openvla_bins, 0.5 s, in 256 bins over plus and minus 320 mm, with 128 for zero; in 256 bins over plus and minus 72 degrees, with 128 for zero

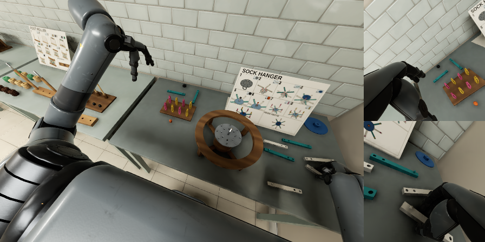R 668 252 594, 4 55 83, 73 -59 36, 26, tips 17 26 124, 25 68 125, 6 68 125, -13 40 67. L -162 -211 505, 0 58 82, -36 76 -54, 96, tips 17 13 122, 29 -106 123, 6 -107 125, -13 -40 67. Base. Camera 1446, 0 -58 -81

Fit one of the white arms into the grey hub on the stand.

128 127 127 128 128 128 0 128 131 128 128 125 128 128 124 128 128 128 128 128 128 128 128 128 128 255 128 128 128 128 128 128 128 128 128 128 128 128 128 128 128
